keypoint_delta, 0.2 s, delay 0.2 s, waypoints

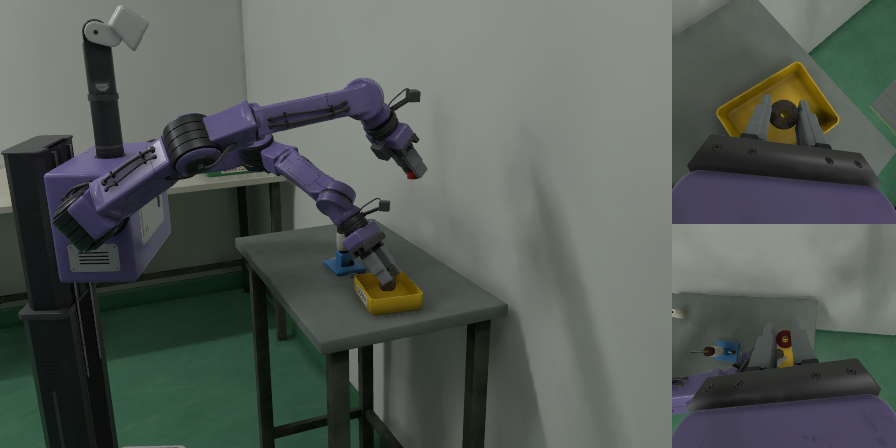R 159 330 1405, 53 76 38, 58 0 -81, 23. L 108 581 1432, 56 76 -31, -49 0 -87, 36. Base. Camera 1485, -1 30 95, 100 2 0

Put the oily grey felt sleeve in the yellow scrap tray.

R500499501513502481485502518 L500525501492500485508500513 B500500500
